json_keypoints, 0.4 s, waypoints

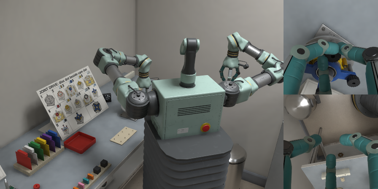R 332 -397 268, 1 0 -100, -1 100 0, 35, tips 0 -25 146, 22 12 146, -22 13 146. L 503 60 118, 2 -1 -100, -94 -34 -1, 17, tips 0 17 146, 8 10 138, -4 -18 143. Base. Camera -1058 497 1004, 85 -23 -47, -26 -97 1
{"right": {"points": [331.6, -397.4, 388.1, 332.4, -424.4, 268.0, 332.1, -369.8, 268.1], "thumb": [0.0, -25.4, 146.2], "index": [22.0, 12.0, 146.0], "middle": [-21.8, 13.1, 146.4]}, "left": {"points": [500.9, 60.2, 238.2, 485.6, 53.3, 118.0, 520.1, 65.9, 118.4], "thumb": [0.0, 17.4, 145.9], "index": [8.0, 10.1, 138.1], "middle": [-3.9, -18.4, 143.1]}, "base": [0.0, 0.0, 0.000]}

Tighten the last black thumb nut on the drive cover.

{"right": {"points": [331.9, -397.5, 387.9, 332.6, -424.4, 267.9, 332.3, -370.3, 267.9], "thumb": [0.0, -25.5, 146.2], "index": [21.4, 11.6, 145.6]}, "left": {"points": [499.0, 65.8, 235.2, 481.7, 43.0, 115.1, 515.8, 90.5, 115.4], "thumb": [0.0, 27.6, 147.0], "index": [26.7, -13.6, 147.5], "middle": [-23.9, -15.0, 147.1]}, "base": [0.1, -0.1, -0.001]}
